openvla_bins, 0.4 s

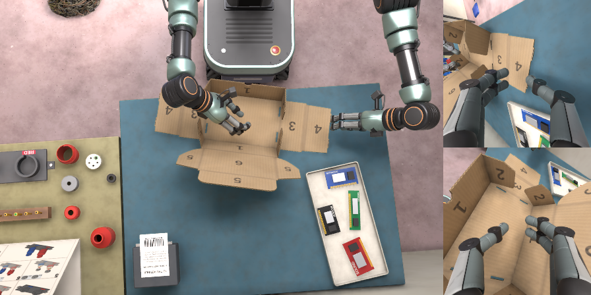R 56 -78 1241, 67 26 69, 23 81 -53, 27, tips 0 -23 146, 12 22 147, -12 21 146. L 339 -63 1256, -64 6 77, 77 16 62, 28, tips 0 23 146, 12 -22 147, -12 -22 147. Base. Camera 2161, 0 -15 -99

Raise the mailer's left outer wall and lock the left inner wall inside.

128 134 168 128 128 128 56 128 128 128 128 128 128 128 128 128 128 128 128 128 128 128 56 128 128 128 128 128 128 128 128 128 128 128 128
